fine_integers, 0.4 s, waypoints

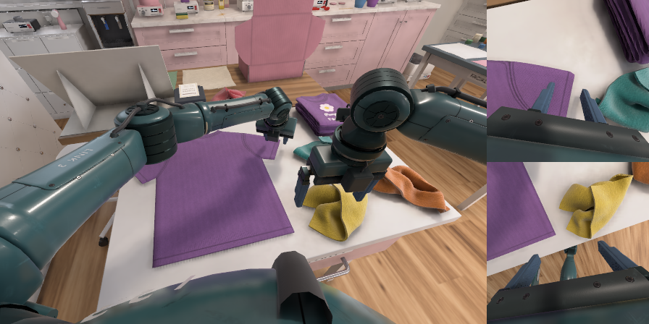R 376 -100 951, 1 0 -100, 30 -95 0, 110. L 670 18 840, 46 -6 -89, -11 -99 1, 50. Base. Head 11 46. Camera 108 16 1294, 68 14 -72, 20 -98 0
37561,-9991,95082,31036,4800,176,11000,67001,1792,83966,30141,-1673,7420,4975,0,0,0,1999,7992

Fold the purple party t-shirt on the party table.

37798,-8338,92393,30952,5287,84,8795,66978,1766,83956,30141,-1673,7418,4975,-11,7,1,1997,7992
